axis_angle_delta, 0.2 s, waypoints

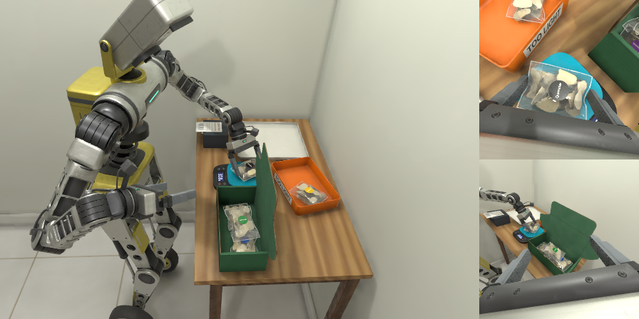R 276 -295 342, 59 75 -29, 79 -46 41, 110. L 411 169 65, 44 -37 -82, -65 -76 0, 110. Base. Camera 506 -899 971, -10 77 -63, 98 18 7

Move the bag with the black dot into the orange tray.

left position: 0.0 0.0 -0.7; gripper: 11.0
base: 0.0 0.0 0.0
